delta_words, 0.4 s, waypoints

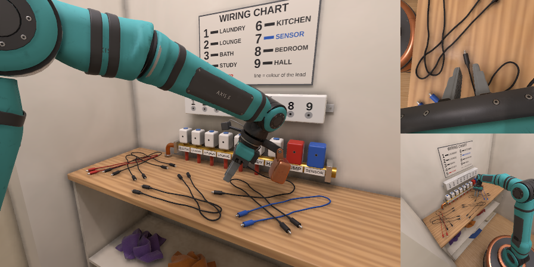R 81 296 627, -45 88 12, 24 -2 97, 22. Camera 366, -1 25 97, 100 2 0

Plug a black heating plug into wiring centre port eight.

R left 24 down 36 away 5 tipnear 1 ccw 1 tipleft 1
